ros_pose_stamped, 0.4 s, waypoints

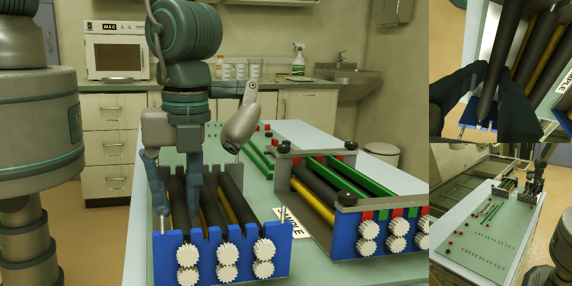R 370 -458 64, 0 0 -100, 100 -6 0, 24. Base. Camera 296 -905 296, 24 93 -28, 97 -25 1
pose: {position: {x: 0.3702, y: -0.4582, z: 0.0638}, orientation: {x: 0.729, y: 0.685, z: 0.002, w: 0.000}}
gripper: {position: 0.0238}
base: {forward: 0.0000, left: 0.0000, turn_left: 0.000}

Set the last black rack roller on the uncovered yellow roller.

pose: {position: {x: 0.3702, y: -0.4580, z: 0.0632}, orientation: {x: 0.728, y: 0.685, z: 0.000, w: 0.002}}
gripper: {position: 0.0389}
base: {forward: 0.0002, left: -0.0002, turn_left: 0.000}
